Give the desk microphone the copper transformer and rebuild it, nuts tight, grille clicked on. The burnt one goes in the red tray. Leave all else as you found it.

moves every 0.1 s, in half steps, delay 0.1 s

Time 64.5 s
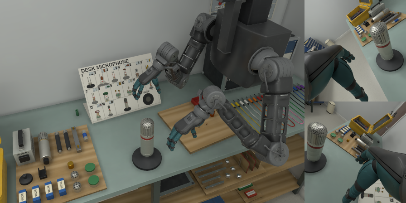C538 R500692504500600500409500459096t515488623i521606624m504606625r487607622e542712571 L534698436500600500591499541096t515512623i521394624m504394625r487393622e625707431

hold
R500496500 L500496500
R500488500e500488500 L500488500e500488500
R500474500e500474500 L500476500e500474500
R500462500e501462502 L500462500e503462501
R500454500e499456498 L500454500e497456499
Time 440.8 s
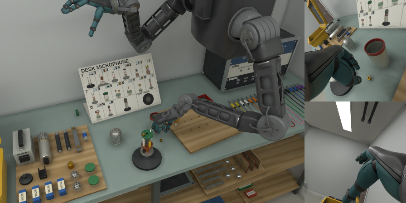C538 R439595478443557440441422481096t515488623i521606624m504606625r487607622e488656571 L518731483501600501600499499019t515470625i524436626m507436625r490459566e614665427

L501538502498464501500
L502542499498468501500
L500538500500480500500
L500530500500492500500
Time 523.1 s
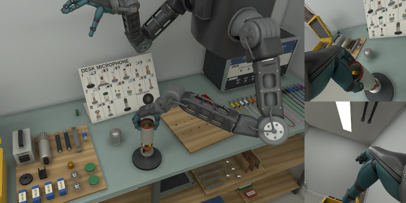C538 R439595478443557440441422481096t515488623i521606624m504606625r487607622e488656571 L499700457500600500596500473052t515487624i521419625m504419625r488426622e605659414

L500510500
L500510500
L500510500
L500510500
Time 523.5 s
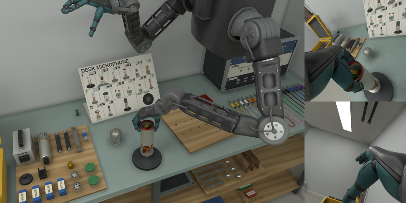C538 R439595478443557440441422481096t515488623i521606624m504606625r487607622e488656571 L499702457500600500596500473052t515487624i521419625m504419625r488426622e605660414

L500510500
L500510500
L500508500
L500506500
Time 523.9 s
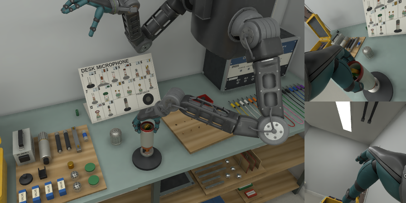C538 R439595478443557440441422481096t515488623i521606624m504606625r487607622e488656571 L499704457500600500596500473052t515487624i521419625m504419625r488426622e606660415

L500506500
hold
L500506500
L499508498
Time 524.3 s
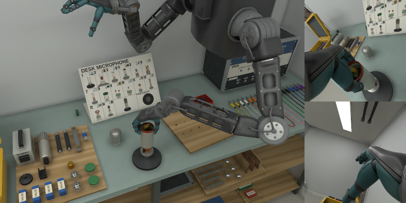C538 R439595478443557440441422481096t515488623i521606624m504606625r487607622e488656571 L499706457500600500596500473052t515487624i521419625m504419625r488426622e606660415

L500510500
L498510501
L498510501
L500510500
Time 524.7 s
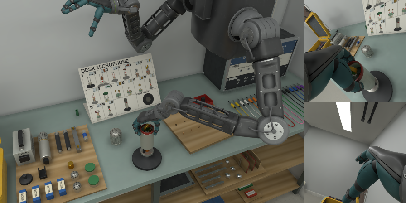C538 R439595478443557440441422481096t515488623i521606624m504606625r487607622e488656571 L499708457500600500596500473052t515487624i521419625m504419625r488426622e606661416

L500510500
L500512500
L498510501
L498510501
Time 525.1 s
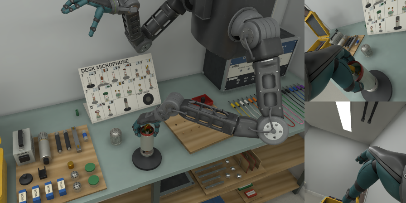C538 R439595478443557440441422481096t515488623i521606624m504606625r487607622e488656571 L499710457500600500596500473052t515487624i521419625m504419625r488426622e606661416

L500510500
L500510500
L500510500
L500512500
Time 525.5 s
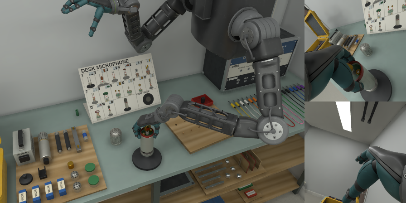C538 R439595478443557440441422481096t515488623i521606624m504606625r487607622e488656571 L499712457500600500596500473052t515487624i521419625m504419625r488426622e606661417

L500512500
L498510501
L499508498
L499506498
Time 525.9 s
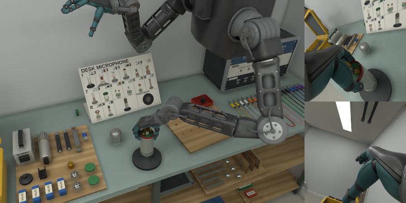C538 R439595478443557440441422481096t515488623i521606624m504606625r487607622e488656571 L499715457500600500596500473052t515487624i521419625m504420625r488426622e606662418

L500506500
L498504501
L500506500
L500498500
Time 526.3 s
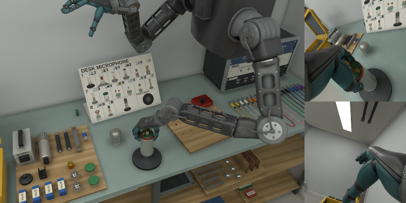C538 R439595478443557440441422481096t515488623i521606624m504606625r487607622e488656571 L499716457500600500596500473052t515487624i521419625m504420625r488426622e606662418

hold
hold
L500500500
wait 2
Lt501486498i500508499m501505499
Lt500498500i500501500m500501500
Lt500502500i500498500m500498500r500498500
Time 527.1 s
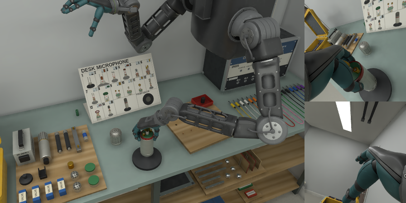C538 R439595478443557440441422481096t515488623i521606624m504606625r487607622e488656571 L499716457500600500596500473053t515487624i521419625m504419625r488426622e606662418

Lt500504500i500496500m500496500r500496500
Lt500508500i500492500m500492500r500488500
Lt500510500i500490500m500490500r500484500
Lt500507500i500494500m500493500
Lm500497500
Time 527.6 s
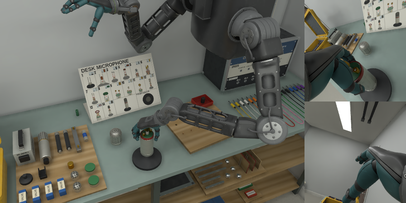C538 R439595478443557440441422481096t515488623i521606624m504606625r487607622e488656571 L499716457500600500596500473069t514495624i521411626m504411625r488414622e606662418

L500496500t501500500
L500482500
L500460500
L500436500
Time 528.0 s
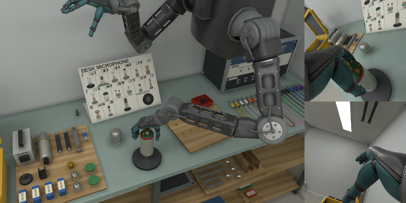C538 R439595478443557440441422481096t515488623i521606624m504606625r487607622e488656571 L499714457500600500596500473075t515498624i521408626m504408625r488408622e606661417

L500418500
L500410500
L498414501499498498500
L488426509500492500500
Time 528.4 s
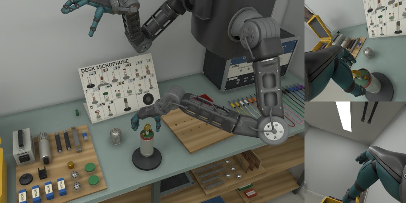C538 R439595478443557440441422481096t515488623i521606624m504606625r487607622e488656571 L499697457499600500596500473074t515498624i521408626m504408625r488408622e604659413

L473444519500486500500
L453472533502480499500
L434498547502474499500
L423522555500468500500
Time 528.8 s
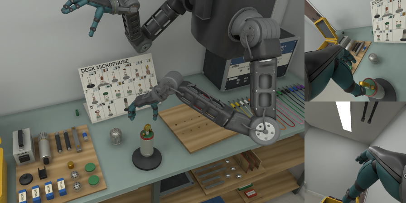C538 R439595478443557440441422481096t515488623i521606624m504606625r487607622e488656571 L494688461500600500598500481074t515498624i521408626m504408625r488408622e596662417

L419540557498466501500
L422554554500466500500
L426562552500466500500
L431570550500466500500e444512571
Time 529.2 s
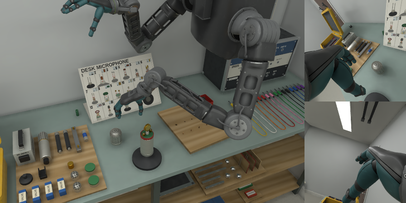C538 R438595478443557440441421481096t515488623i521606624m504606625r487607622e488656571 L478695472501600500600499504074t515498624i521408626m504408625r488408622e581670433

L434578547499466503500e443502552
L442586537499466503500e449498552
L450588532501468502500e460500558
L466586524501474502500
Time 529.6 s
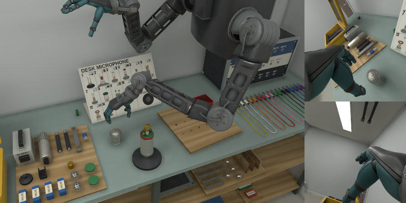C538 R438595478443557440441421481096t515488623i521606624m504606625r487607622e488656571 L465710481501600500596499527074t515498624i521408626m504408625r488408622e569671446

L482576513501480502500
L494554502
L498532501
L499514498
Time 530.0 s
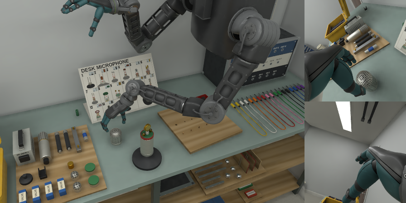C538 R439595478443557440441422481096t515488623i521606624m504606625r487607622e488656571 L460724485500600500591500541074t515498624i521408626m504408625r488408622e565672455

hold
hold
hold
L500508500
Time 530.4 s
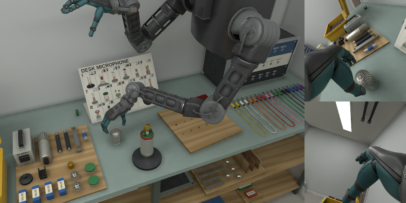C538 R439595478443557440441422481096t515488623i521606624m504606625r487607622e488656571 L460726485500600500591500541074t515498624i521408626m504408625r488408622e565672455

L499520498
L499536498497500499500
L499546498
L498556501
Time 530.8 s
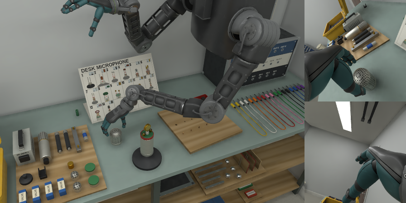C538 R439595478443557440441422481096t515488623i521606624m504606625r487607622e488656571 L460731484500600499591500541074t515498624i521408626m504408625r488408622e565672455

L500562500
L500558500
L500548500
L499534498
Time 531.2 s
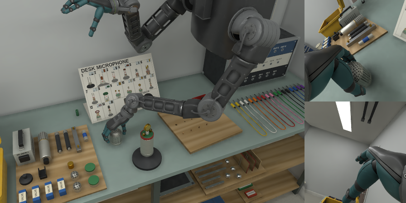C538 R439595478443557440441422481096t515488623i521606624m504606625r487607622e488656571 L460743485501600499591500541074t515498624i521408626m504408625r488408622e564671458

L499522498
L500510500
hold
hold
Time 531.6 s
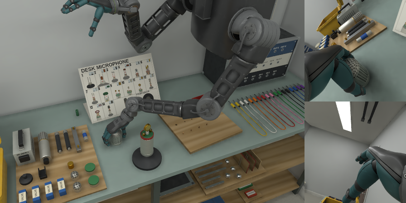C538 R439595478443557440441422481096t515488623i521606624m504606625r487607622e488656571 L460747484500600499591500541074t515498624i521408626m504408625r488408622e563671459

Lt500495500i500504500m500505500r500505500
hold
Lt500495500i500504500m500505500r500505500
Lt500495500i500504500m500505500r500505500
Li500504500m500505500r500505500
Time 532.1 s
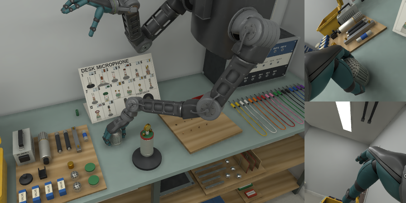C538 R439595478443557440441422481096t515488623i521606624m504606625r487607622e488656571 L460747484500600499591500541065t515493624i521413625m504413625r488413622e563671459

Lt500496500i500505500m500505500r500505500
Lt500496500i500505500m500505500r500505500
Lt500496500i500505500m500505500r500505500
Lt500501500i500505500m500505500r500505500
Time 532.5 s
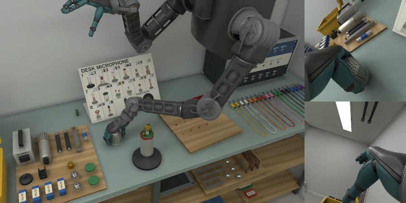C538 R439595478443557440441422481096t515488623i521606624m504606625r487607622e488656571 L460747484500600499591500541055t515489624i521418626m504419625r488420622e563671459

Lt500493500i500503500m500502500
Lt501477497i500510499m501504499
Lt502463492i500517497m501508498
Lt503462490i499519496m501510497
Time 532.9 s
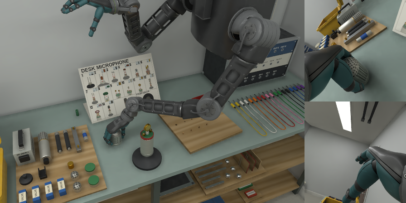C538 R439595478443557440441422481096t515488623i521606624m504606625r487607622e488656571 L460747484500600499591500541052t515487625i521420626m504420626r488424622e563671459

Lt503463489i499523495m500514496r500503500
Lt503464490i499524495m500515496
hold
hold
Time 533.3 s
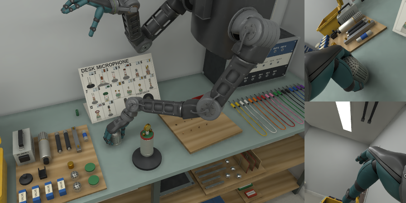C538 R439595478443557440441422481096t515488623i521606624m504606625r487607622e488656571 L460747484500600499591500541051t515485624i522419625m503420625r488426622e563671459

hold
L500482500
L500460500e507502484
L505430496e516504475
L513410491e523506470
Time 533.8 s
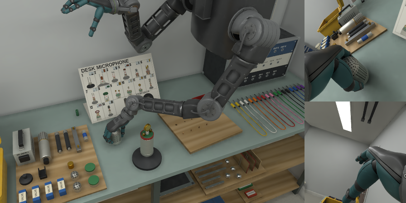C538 R439595478443557440441422481096t515488623i521606624m504606625r487607622e488656571 L460743484500600499591500541051t515485624i522419625m503420625r488426622e564671458

L524396484e532506466
L533392479e533506464
L540394472e534504461
L546398469e532502455
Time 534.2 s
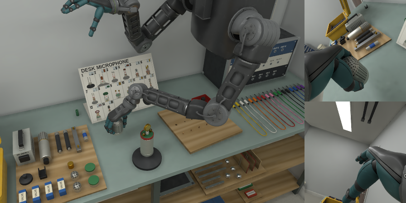C538 R439595478443557440441422481096t515488623i521606624m504606625r487607622e488656571 L464723482500600499591500541051t515485624i522419625m503420625r488426622e569673451

L551402465e529496448
L556404461e529494448
L561408457e533492453
L564412456e537494458
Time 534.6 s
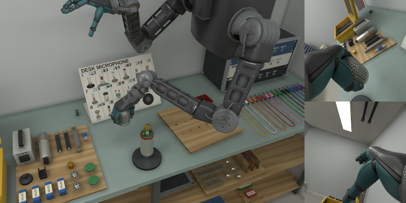C538 R439595478443557440441421481096t515488623i521606624m504606625r487607622e488656571 L474703475500600499591501541051t515485624i522419625m503420625r488426622e576672442

L567418453e539492457
L571426449e543490456
L572442449
L569462452
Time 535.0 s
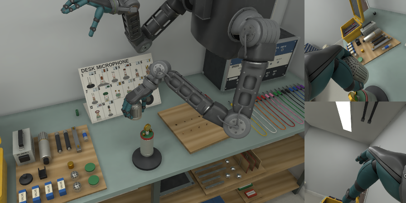C538 R439595478443557440441422481096t515488623i521606624m504606625r487607622e488656571 L488686466500600500591501541051t515485624i522419625m503420625r488426622e584671433

L552498463
L534526476
L515536490
L505530496t504464490m501515497
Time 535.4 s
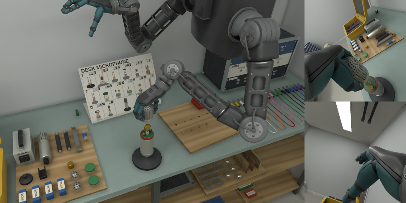C538 R439595478443557440441422481096t515488623i521606624m504606625r487607622e488656571 L499684458500600500591500541051t515485624i522419625m503420625r488426622e596668427

L497518499
hold
L500500500
hold
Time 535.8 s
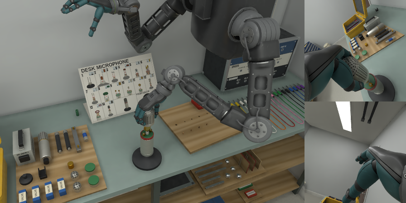C538 R439595478443557440441422481096t515488623i521606624m504606625r487607622e488656571 L499688457500600499591500541051t516485624i522419625m504420626r488426622e598668426

hold
L500512500
L500526500499500498500
L500542500
L497548499
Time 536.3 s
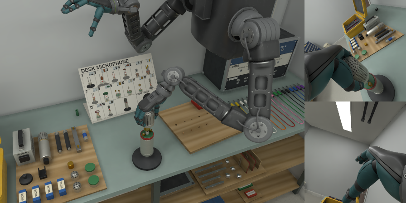C538 R439595478443557440441422481096t515488623i521606624m504606625r487607622e488656571 L499692457501600499591499541051t516485624i522419625m504420626r488426622e600668427

L499542498
L500530500
L500516500
hold
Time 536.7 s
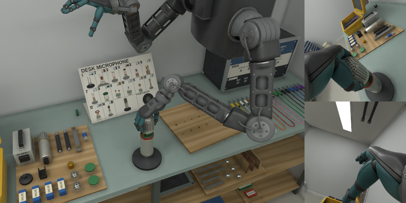C538 R439595478443557440441422481096t515488623i521606624m504606625r487607622e488656571 L499699457501600499591499541051t516485624i522419625m504420626r488426622e602668427

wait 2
L500500500
L500504500
L500506500
L500508500
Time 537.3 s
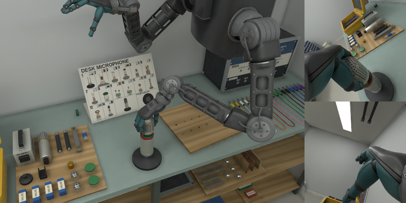C538 R439595478443557440441422481096t515488623i521606624m504606625r487607622e488656571 L499700457501600499591499541051t516485624i522419625m504420626r488426622e602668428

L500508500
L500506500
L500506500t502463489i498524495m501514496
hold
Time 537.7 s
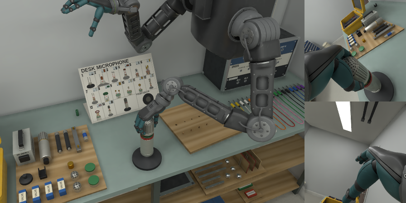C538 R439595478443557440441422481096t515488623i521606624m504606625r487607622e488656571 L499701457501600499591500541051t516485624i522419625m504420626r488426622e602668428

L500506500
L500508500
L500510500
L500510500
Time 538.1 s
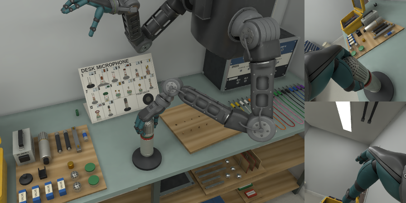C538 R439595478443557440441422481096t515488623i521606624m504606625r487607622e488656571 L499703457501600499591499541051t516485624i521419625m504420625r488426622e603668428

L500508500
L500506500
L500506500
L500506500
